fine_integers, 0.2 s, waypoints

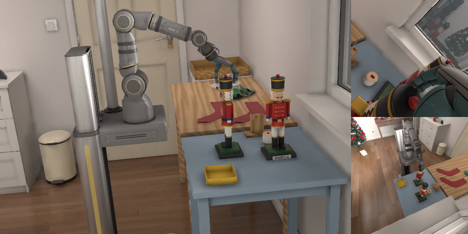R 445 4 339, -1 0 -100, 100 -4 -1, 62, tips 13 2 104, 18 77 105, 3 76 105. Base. Camera 139 -1852 822, 4 95 -32, 99 -7 -8
44506,430,33926,-22651,-21661,70,6157,1267,205,10441,1777,7654,10519,344,7590,10537,0,0,0

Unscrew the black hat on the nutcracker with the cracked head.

44677,488,33957,-29636,-10292,25,6171,1264,214,10441,1782,7692,10520,341,7681,10492,34,51,-3
